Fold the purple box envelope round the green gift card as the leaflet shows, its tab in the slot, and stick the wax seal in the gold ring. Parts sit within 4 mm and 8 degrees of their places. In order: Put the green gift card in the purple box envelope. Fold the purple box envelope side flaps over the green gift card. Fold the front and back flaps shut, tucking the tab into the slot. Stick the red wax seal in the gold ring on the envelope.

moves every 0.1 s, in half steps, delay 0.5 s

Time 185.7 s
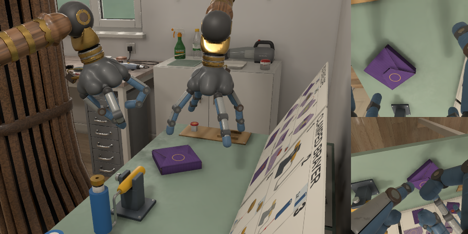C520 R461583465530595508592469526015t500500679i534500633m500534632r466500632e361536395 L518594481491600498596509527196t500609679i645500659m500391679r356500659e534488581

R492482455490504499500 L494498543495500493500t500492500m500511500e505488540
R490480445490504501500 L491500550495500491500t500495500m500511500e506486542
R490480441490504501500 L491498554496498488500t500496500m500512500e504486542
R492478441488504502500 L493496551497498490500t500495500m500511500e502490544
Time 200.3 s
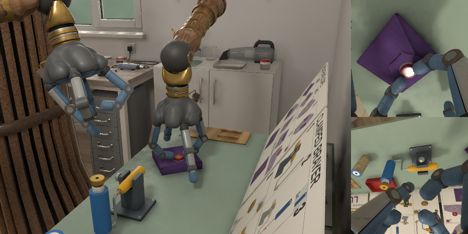C520 R454568420527594479595479524015t500500679i534500633m500534632r466500632e344514386 L498611469500600500596500527027t500523663i630500670m500476663r370500670e528497560

L523428563495500493500e525438565
L521446566495500493500i501500499
L516468560497498492500
L514478555495498491500
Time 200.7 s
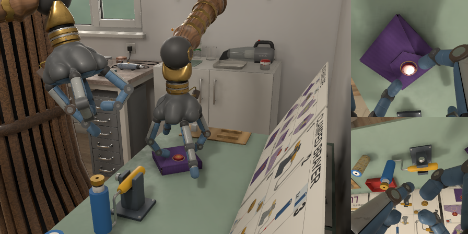C520 R454568420527594479595479524015t500500679i534500633m500534632r466500632e344514386 L499605470500600500596500527054t500537667i643500660m500464667r357500660e529493563

L512480555495500491500i503500497
L514480557495500491500e507472553
Re502498500 L514482561494498489500
L514484561494498489500
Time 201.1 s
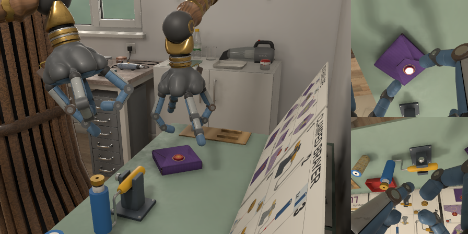C520 R454568420527594479595479524015t500500679i534500633m500534632r466500632e344514386 L503592483505600496596496527055t500537667i644500659m500463667r354500658e534482577

L515482563494498489500
L517480580492498485500
L523474594489498481500
L517478580492498485500
